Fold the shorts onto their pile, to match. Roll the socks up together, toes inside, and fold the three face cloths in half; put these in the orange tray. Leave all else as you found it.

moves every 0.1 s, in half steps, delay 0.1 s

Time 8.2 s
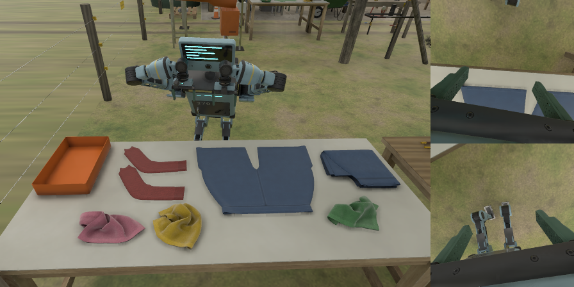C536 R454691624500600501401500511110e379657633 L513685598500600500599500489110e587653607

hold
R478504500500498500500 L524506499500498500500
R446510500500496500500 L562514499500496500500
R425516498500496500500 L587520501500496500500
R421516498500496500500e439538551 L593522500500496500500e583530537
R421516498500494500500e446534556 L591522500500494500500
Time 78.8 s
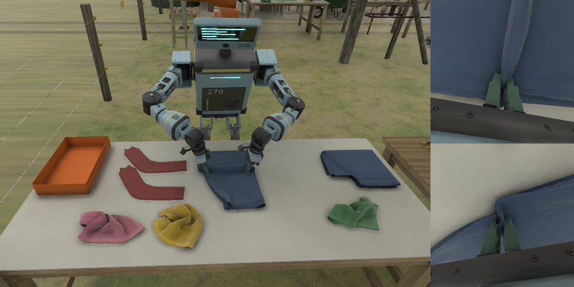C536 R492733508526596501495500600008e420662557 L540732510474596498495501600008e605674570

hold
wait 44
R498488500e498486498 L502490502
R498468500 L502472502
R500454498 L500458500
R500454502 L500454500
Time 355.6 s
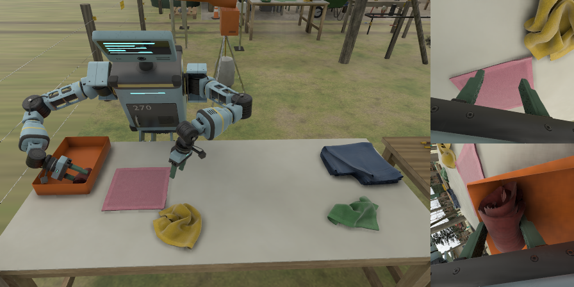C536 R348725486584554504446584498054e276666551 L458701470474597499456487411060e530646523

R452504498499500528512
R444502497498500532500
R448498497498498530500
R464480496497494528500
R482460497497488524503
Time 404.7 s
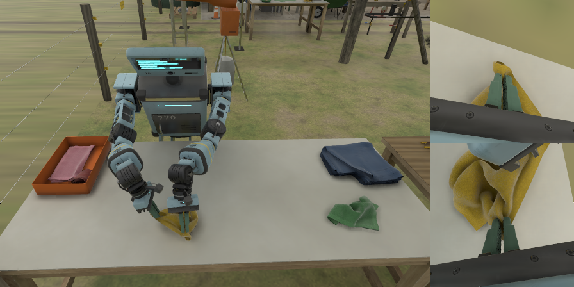C536 R445716425534594500501499400006e398671497 L472714406506588453401500487005e498669503

R500484502e524446509 Le455454514
R500498502e522464505 L502500502e457470512
R500506502e512488501 L500506502
Re502504498
hold
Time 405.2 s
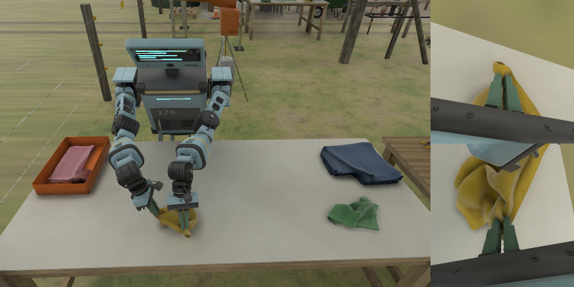C536 R445714425534594500501500400006e403661499 L472713406507588453401500487005e491660506

hold
hold
hold
hold
R498488504498496502500 L500490504500498502500
R493480510496494502500 L501480512502498502500
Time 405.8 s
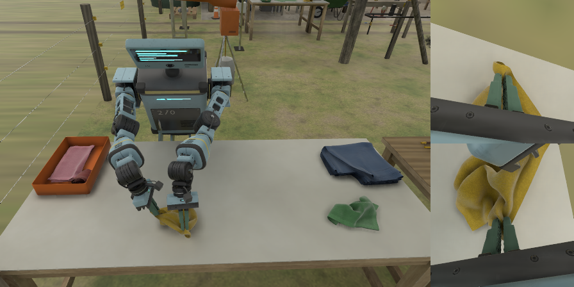C536 R445714425534594500501500400006e402661499 L472712406506588453401500487005e491660505

R491480514496492502500 L503480518502500502500
R493480514496492502500 L501480518
R493476514496492502500 L501478518500498502500
R493478514496492504500 L501480516502498504500e536500498
R489468517494488504500e468508496 L503472524502498504500
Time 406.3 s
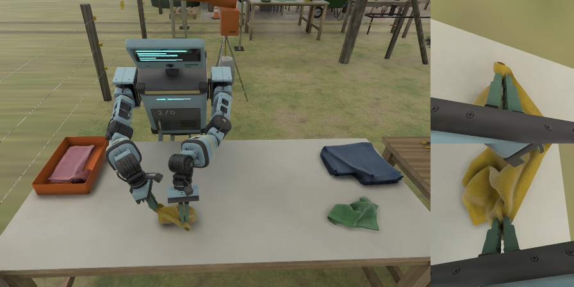C536 R444708428533594498508495400006e394669498 L472706410505588454401498486005e505665504

R484448529488480505500e454508495 L502450538502496506500
R480430537484474505500 L501432550502496508500
R480428541484472507500 L503428554504496508500
R480428541484472507500 L503430554503494510500
R478426539484472507500e452472497 L503430552503494510500
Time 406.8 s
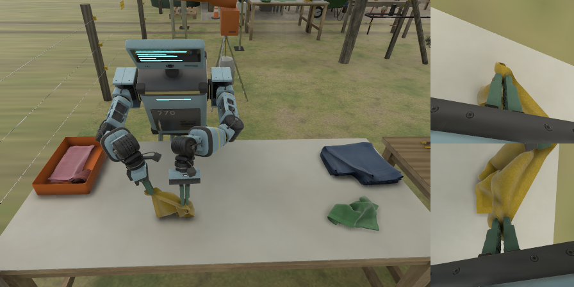C536 R440693436529595492528484405006e382672498 L472692421500589455402492484005e518664504

R476426539486472507500e440450497 L505430552504496508500
R476424539486472507500e438434499 L505428552504494508500
R478434541485472509500e442434503 L505438554506492508500
R479448545487472511500e448440507 L505450558506492506500
R479462547491472512500e457452510 L505462560508490504500e528476506
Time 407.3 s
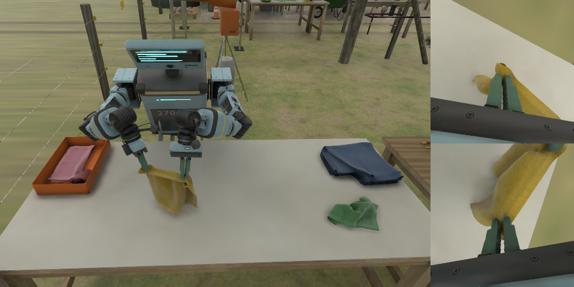C536 R435674446527595484553472420007e368659498 L471674436492590458404482480005e527660505

R481464545491472512500e463456510 L505466560510490505500e534460508
R481464545491470512500e467456510 L505466562510490505500e536454510
R479464545491470514500e467454512 L505468562510488505500e533454512
R479464545489472513500e469454514 L505466562510488505500e533450514
R481464545489472511500e473460515 L505466562510490505500e533448516
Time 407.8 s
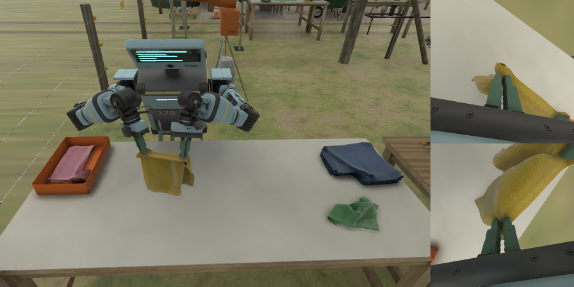C536 R431663460523595481577470444008e356645501 L469663455488593465407477472005e536648508

R481464545491470512500e473456517 L505466562510490505500e531448518
R479462545491470514500e477458519 L505466562510488505500e531444520
R479462545489472513500e479458517 L505464562510488505500e529438526
R479462545489472513500e477454521 L506464564510490505500e521452521
R480470535491478512500e481462519 L509472551510492503500e513474513
